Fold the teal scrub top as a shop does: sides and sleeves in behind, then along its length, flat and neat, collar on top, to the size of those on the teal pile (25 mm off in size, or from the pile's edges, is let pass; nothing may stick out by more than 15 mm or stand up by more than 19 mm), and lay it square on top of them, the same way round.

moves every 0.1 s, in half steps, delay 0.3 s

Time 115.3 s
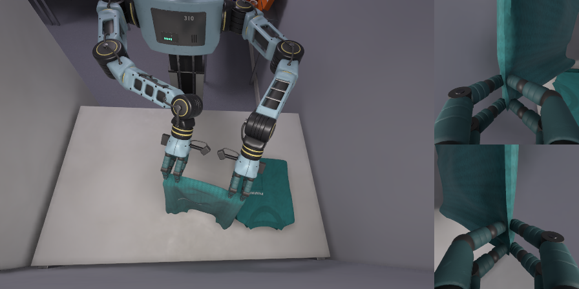C564 R480659297483574435481433428001t517493630i519510631m481510632r481494630e428626379 L529658284483574435518567572000t520507629i519490630m481493631r481510630e567622392

hold
hold
hold
hold
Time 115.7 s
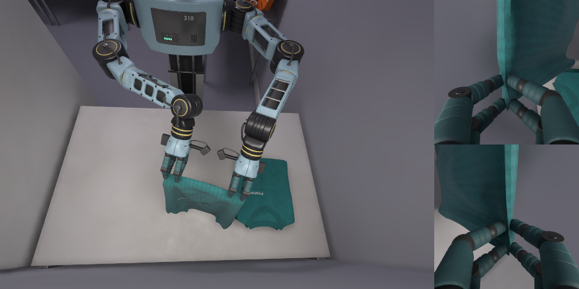C564 R480659297483574435481433428001t517493630i519510631m481510632r481494630e428626379 L529658284483574435518567572000t520507629i519490630m481493631r481510630e567622392

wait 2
B502502502
B509509511
L499498503500502500500 B520518523
B529528534
B536535542
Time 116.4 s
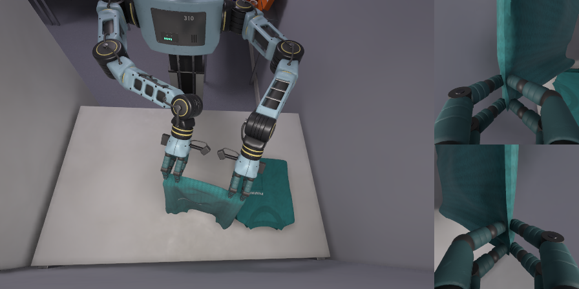C564 R481659297483574435482433428001t517493630i519510631m481510632r481494630e431626377 L530658285484574435518567572000t520507629i519490630m481493631r481510630e569622392

B539538546
B539538546
R493492510 B536535542
L489490514497500499500 B529528535
